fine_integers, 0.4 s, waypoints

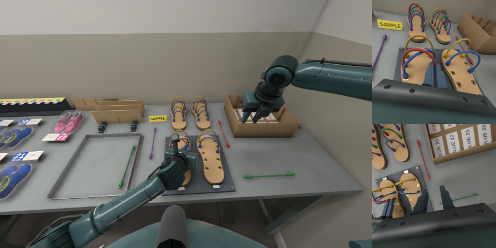R 509 -269 202, 28 -1 -96, -8 -100 -1, 30. L 495 -36 72, 83 -27 -49, -30 -95 1, 5. Base. Camera 113 -6 540, 75 -5 -66, -7 -100 0
50853,-26861,20198,31042,-1282,4444,2984,49487,-3608,7163,25458,-3818,14945,454,0,0,0

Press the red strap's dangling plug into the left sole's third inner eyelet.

50898,-26866,20125,31042,-1282,4429,2984,49371,-3342,4574,25859,-3872,14523,37,-12,7,-1
